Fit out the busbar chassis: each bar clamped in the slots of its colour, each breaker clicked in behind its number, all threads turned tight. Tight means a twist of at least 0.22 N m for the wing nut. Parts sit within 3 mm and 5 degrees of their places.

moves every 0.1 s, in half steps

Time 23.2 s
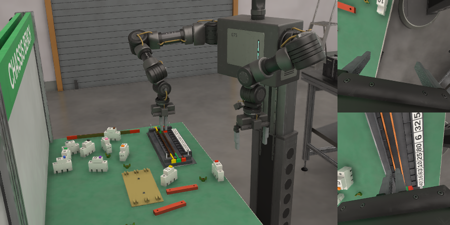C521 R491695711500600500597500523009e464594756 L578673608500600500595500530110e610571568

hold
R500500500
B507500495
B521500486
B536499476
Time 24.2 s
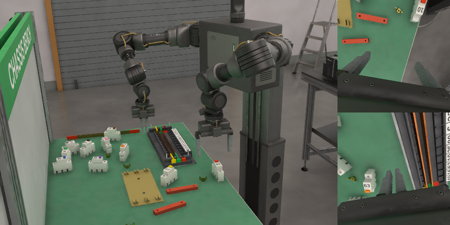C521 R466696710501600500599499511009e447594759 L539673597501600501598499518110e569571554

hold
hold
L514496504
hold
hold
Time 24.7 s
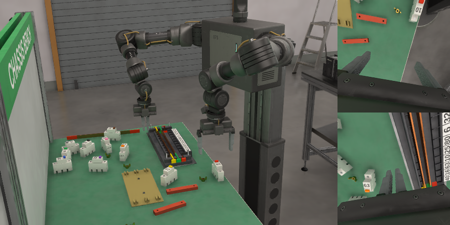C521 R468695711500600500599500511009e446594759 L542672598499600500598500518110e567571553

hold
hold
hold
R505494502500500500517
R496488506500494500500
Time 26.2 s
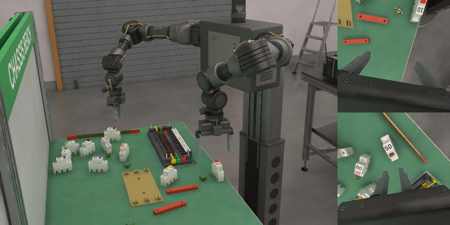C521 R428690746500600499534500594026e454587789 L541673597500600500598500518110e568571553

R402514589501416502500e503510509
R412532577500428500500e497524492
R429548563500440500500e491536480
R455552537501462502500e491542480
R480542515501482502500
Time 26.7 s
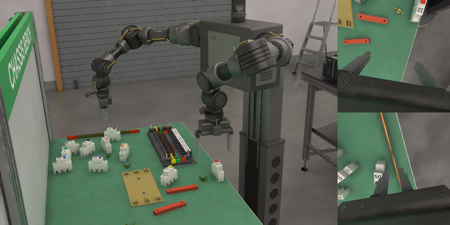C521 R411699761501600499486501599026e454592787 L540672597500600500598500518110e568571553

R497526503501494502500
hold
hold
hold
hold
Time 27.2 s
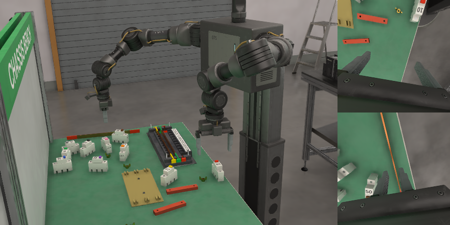C521 R411701762500600500485500599026e454595786 L541673597500600500598500518110e568571553

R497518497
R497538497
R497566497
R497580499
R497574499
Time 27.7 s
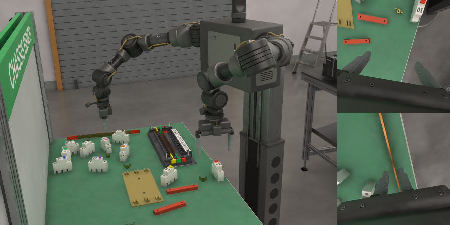C521 R410714761501600500485500599026e452602781 L541673597500600500598500518110e568571553

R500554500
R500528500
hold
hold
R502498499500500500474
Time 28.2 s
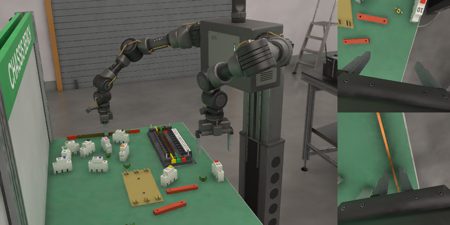C521 R410720761500600500485500599026e453608778 L541672597500600500598500518110e568571553

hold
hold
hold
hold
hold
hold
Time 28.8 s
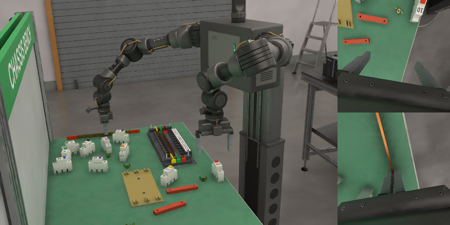C521 R410720761500600500485500599004e453608778 L541672597500600500598500518110e568571553

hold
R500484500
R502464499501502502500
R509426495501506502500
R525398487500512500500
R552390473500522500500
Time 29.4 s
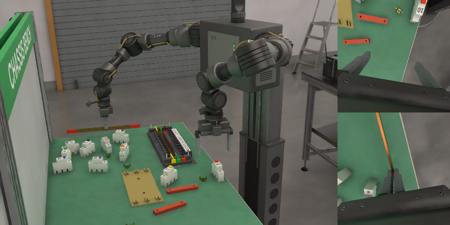C521 R412708760500600500489500599004e453599785 L540673597500600500598500518110e568571553

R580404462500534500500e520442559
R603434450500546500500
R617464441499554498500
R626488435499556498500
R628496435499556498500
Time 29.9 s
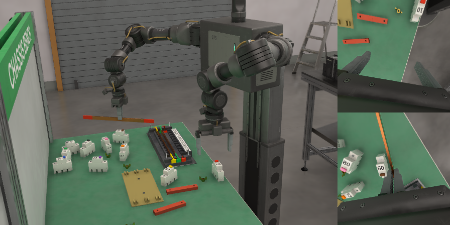C521 R436694748499600500528500596004e457592795 L541673597500600500598500518110e567571553

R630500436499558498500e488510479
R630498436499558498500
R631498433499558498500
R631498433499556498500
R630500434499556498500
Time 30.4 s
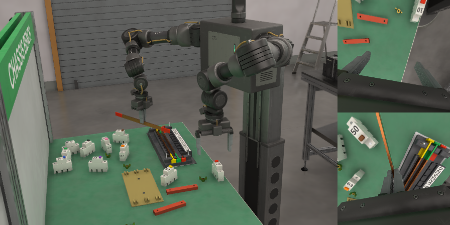C521 R467694732499600500570500571004e453597784 L541672597500600500598500518110e568571553

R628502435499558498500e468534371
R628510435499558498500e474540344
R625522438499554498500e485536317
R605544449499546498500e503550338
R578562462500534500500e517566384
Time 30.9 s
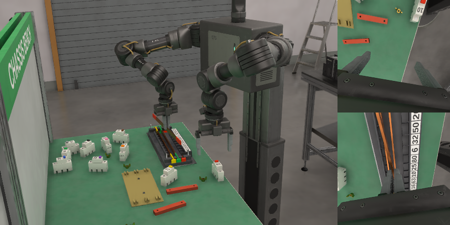C521 R494697718500600500594500535004e448607746 L541673597500600500598500518110e567571553

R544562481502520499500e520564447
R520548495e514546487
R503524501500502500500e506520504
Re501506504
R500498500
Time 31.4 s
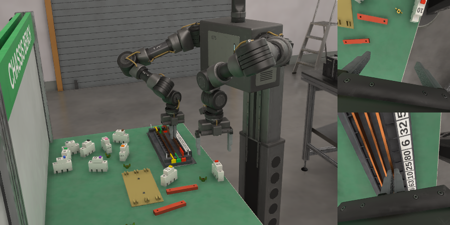C521 R502709715500600500597500523004e451617740 L540672598500600500598500518110e567571553

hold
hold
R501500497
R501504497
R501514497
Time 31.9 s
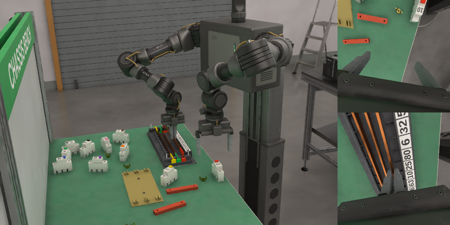C521 R502709714500600500597500523004e451617740 L541673597500600500598500518110e568571553

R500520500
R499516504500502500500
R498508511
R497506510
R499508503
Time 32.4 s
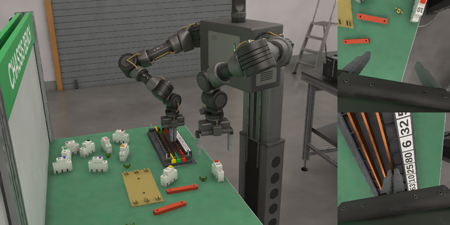C521 R502713715500600500597500523004e452620743 L541672597500600500598500518110e568571553

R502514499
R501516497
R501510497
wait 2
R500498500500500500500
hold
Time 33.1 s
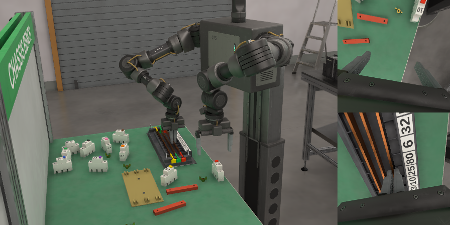C521 R502715715500600501597500523004e453622743 L541673597500600500598500518110e567571553

hold
hold
R500500500500500500510
R502502499500500500505
R501502497497500499500
hold
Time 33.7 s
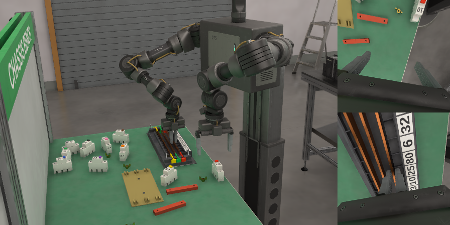C521 R502715714500600500597500523009e453622743 L541673597500600500598500518110e567571553

hold
hold
R500494500 L497502499500496500460
R500480500 L487508494500486500460
R496456501 L473518488500468500460
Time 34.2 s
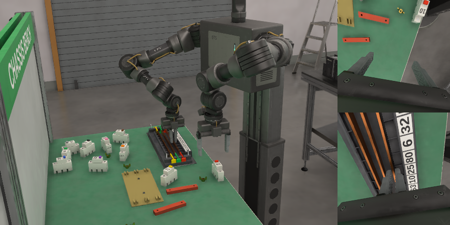C521 R502713714500600500597500523009e452621744 L539673597500600500597500524089e567571553

R488424502 L451532481500442500460
R468402505 L433544472500420500461
R440396510 L421552468500406500500
R411414518 L416554466498400501500e460542518
R386446527 L412554467498398501500e457542521
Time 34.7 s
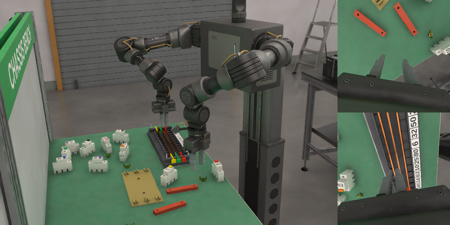C521 R489692717500600500597500523009e447601750 L522685589500600500557500582042e560580555

R376476539 L413554469498398501500
R379492559e520460637 L413554469500398500500
R395498581 L416556466500398500500
R425500596 L421552466499404503500
R454500594 L433544470499416503500
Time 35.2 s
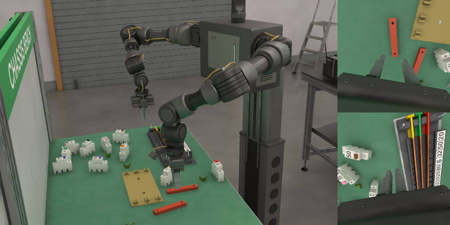C521 R464690734501600500597499523009e452592784 L501698582501600500477500597042e550594563

R477500576 L451530481498440501500
R492498549 L469518490498464501500
L485510494498484501500
hold
R501500497 L499500498501500502500
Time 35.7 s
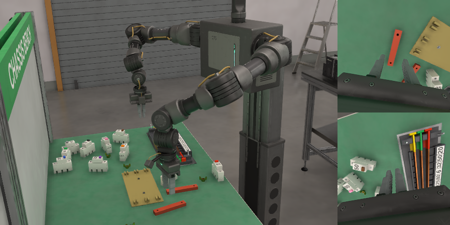C521 R462690743500600500597500523009e458591796 L496702580501600500456500590042e546599567

hold
L500498500
hold
hold
hold
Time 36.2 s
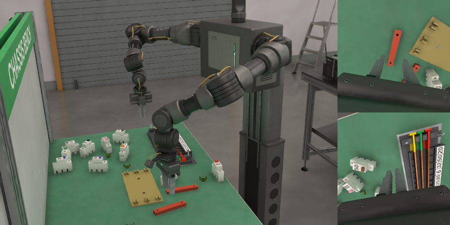C521 R462690743500600500597500523009e458591796 L496702580500600500456500590042e546599567

hold
L500516500
L501538502
L501572502
L500592500
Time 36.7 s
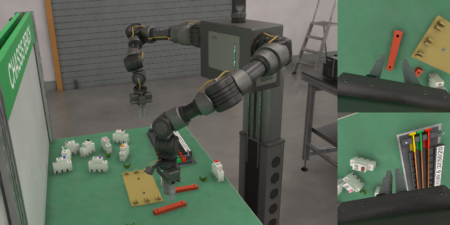C521 R462690743500600500597500523009e458591796 L496708580500600500456500590042e545604568

L500584500
L500560500
L502528499
L502510499
hold
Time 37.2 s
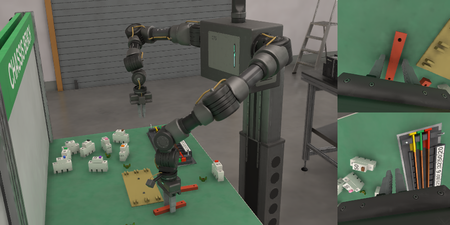C521 R462690743500600500597500523009e458591796 L496721580500600500456500590042e544613573

L500500500500500500468
hold
hold
hold
hold
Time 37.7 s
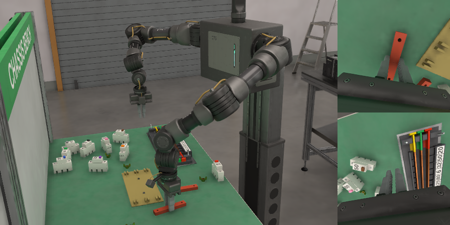C521 R462690743500600500597500523009e458591796 L496721580500600500456500590021e544613573

hold
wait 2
L501482502
L499458504
L502422518e503442478
L506400540500502500500
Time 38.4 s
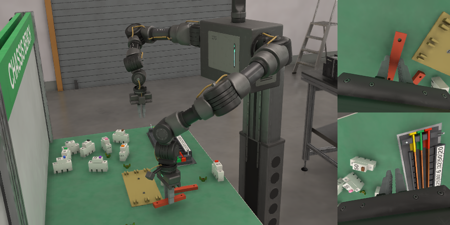C521 R462690743500600500597500523009e458591796 L496711582500600500456500590021e544608570

L510400579500506500500
L513424612499508498500
L515456635499510498500
L515480647501510497500
L516496651502510499500
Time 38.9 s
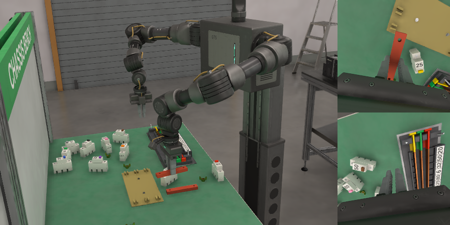C521 R462690743500600500597500523009e458591796 L499698611500600500463500593021e539599573

L514500652502510499500e438514577
L517502653500512500500
L517500648500512500500
L517500653500510500500
L516502649500510500500e442502615
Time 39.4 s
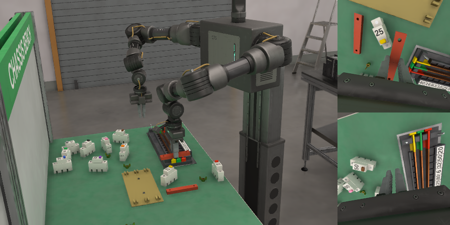C521 R462690743500600500597500523009e458591796 L503698648500600500471500596021e525603594

L515510643502510499500e448498624
L515516628500510500500
L510524592
L505528551500504500500
L502520518
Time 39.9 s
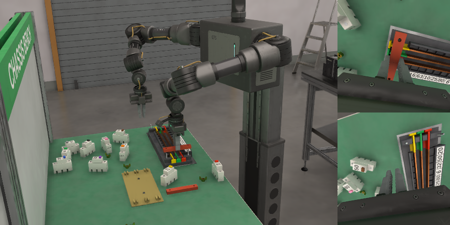C521 R462690743500600500597500523009e458591796 L506703672500600499477501597021e517606618

hold
hold
hold
hold
L500502500
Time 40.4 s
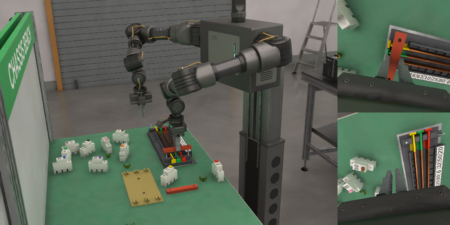C521 R462690743500600500597500523009e458591796 L506704672500600500477500597021e517607619

L499506498
L499510498
L499512498
L500512500
L501512502
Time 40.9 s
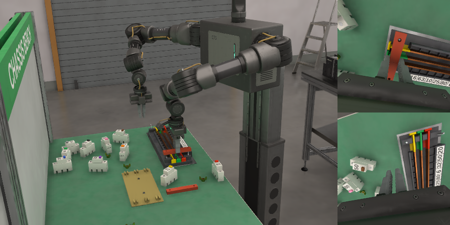C521 R462690743500600500597500523009e458591796 L506706671500600500477500597021e517609619

L501512502
L500512500
L499512498
L501512497
L502512499
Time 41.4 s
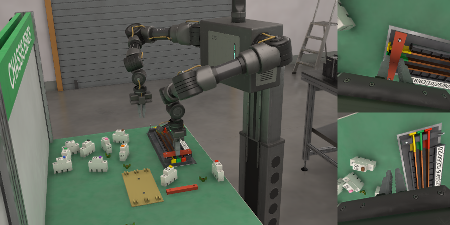C521 R462690743500600500597500523009e458591796 L506709672500600500477500597021e518611620

L500512500
L500512500
L500510500
L500506500
hold
L500502500
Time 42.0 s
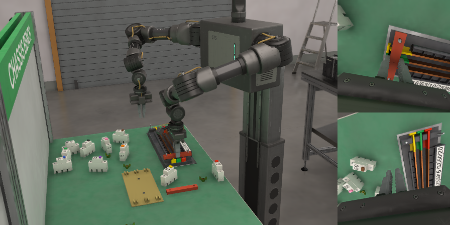C521 R462690743500600500597500523009e458591796 L506712672500600500477500597021e518613620

hold
hold
L500500500
hold
hold
hold
L500500500500500500510
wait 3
L502496499
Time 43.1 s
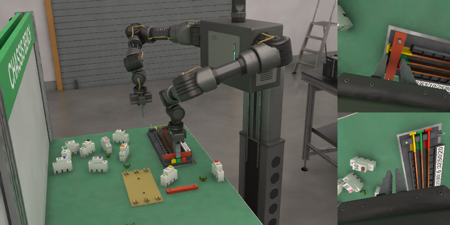C521 R462690743500600500597500523009e458591796 L506712672500600500477500597031e518613620

L502482499
L500462500
L500434500
L502426499
L500434500
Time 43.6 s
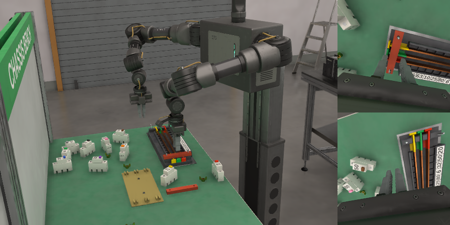C521 R462690743500600500597500523009e458591796 L506701672500600500477500597031e517605618

L500460500
L500480500
hold
hold
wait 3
L502502499
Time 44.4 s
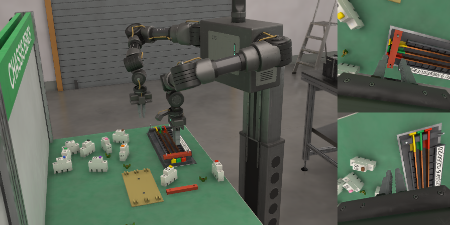C521 R462690743500600500597500523009e458591796 L506695672500600500477500597031e516602618

hold
hold
hold
B500500503
B500500516
B500500533
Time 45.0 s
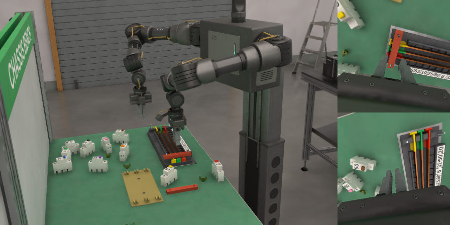C521 R462690742500600500597500523009e457591794 L506696671500600500476500597031e517602617

R500498494 B499500545
L502500493 B499500542
B500500529
R501500504
L498500507
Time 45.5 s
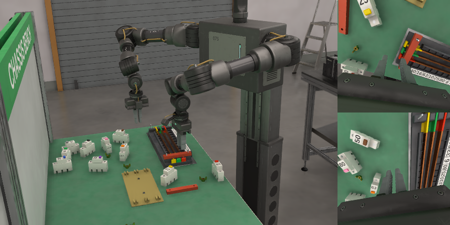C521 R458689724500600500593500536009e446591777 L511696660500600500464500593031e528602608

hold
L499500504500500500500
hold
R502498495
hold
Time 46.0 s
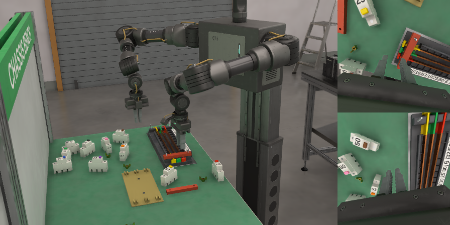C521 R458690726500600500594500535009e447591778 L511696661500600500465500594031e528602609

hold
hold
R507502485500494500533 L504488494
R518502460500486500500 L514476480
R535504422501472502500 L536470452e515462451
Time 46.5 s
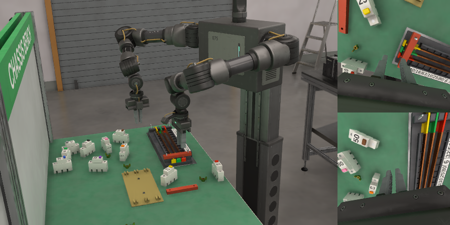C521 R459690723500600500592500539016e446592774 L512694660500600500465500594031e528601607

R548506393501462502500 L558474423e526450428
R559510370500454500500 L578482401e543460405
R562510362500450500500 L585492392e559480395
R564510361500448500500 L589498389
R563510364500450500500 L587500392
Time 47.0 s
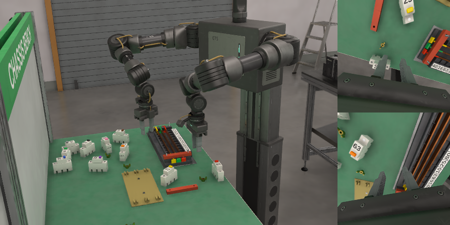C521 R472692693500600500571500570042e441595736 L529690637500600500465500594031e539593585

R565512363500450500500e532514335 L589500391
R564510361500450500500e541506344 L587500392
R562510362498450501500 L587500392e622500401
R564510361498448501500 L589500391e639502405
R565510363500448500500 L589500391e652498414
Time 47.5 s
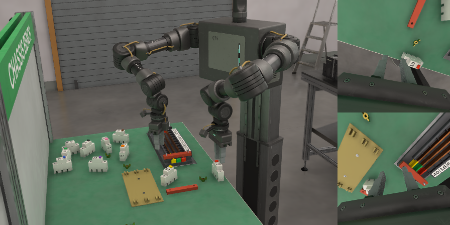C521 R486695663500600500539500592042e452598699 L548690613500600500465500594031e568593559

R563510364500450500500 L587500392e658492431
R562510362498450501500 L587500392e667488444
R561512365498450501500 L588500393e672488460
R559512370498452501500 L583500397e665486475
R552516382500456500500 L574500409
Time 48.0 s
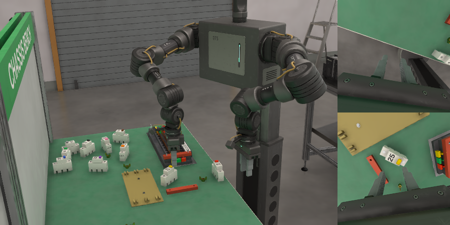C521 R503699626500600501493499600042e475599670 L572690584500600500465500594031e608590546

R539516410498466501500 L554498430
R523518445497480499500 L536500456
R507512477497490499500 L514498480
hold
L496498501
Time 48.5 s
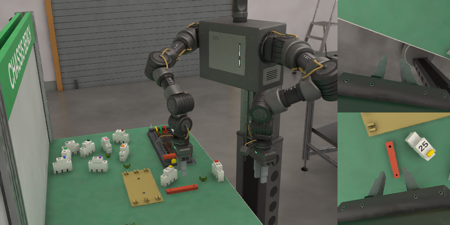C521 R509701612500600500475500597042e489602661 L580690573500600500465500594031e625589546

R498500501
hold
R502510499
R500528500501502502500
R498556501
